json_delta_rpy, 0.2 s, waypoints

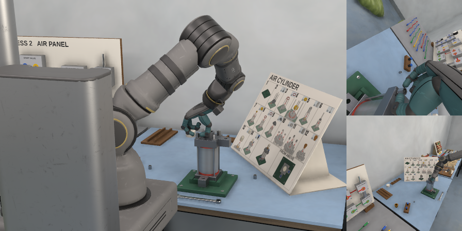R 481 -52 950, 18 -2 -98, 10 100 0, 7, tips 15 25 90, 15 54 91, 6 36 62. Base. Camera -850 -480 1414, 90 34 -27, 35 -94 -2

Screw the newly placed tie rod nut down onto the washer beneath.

{"arm": {"position": {"x": -0.2, "y": 0.4, "z": -0.3}, "rotation": {"roll": 0.4, "pitch": 0.3, "yaw": 7.5}, "thumb": {"thumb_x": 0.0, "thumb_y": -0.1, "thumb_z": 0.0}, "index": {"index_x": 0.0, "index_y": 0.0, "index_z": -0.1}, "middle": {"middle_x": -0.8, "middle_y": 0.0, "middle_z": -0.3}}, "base": {"forward": 0.1, "left": 0.0, "turn_left": 0.0}}
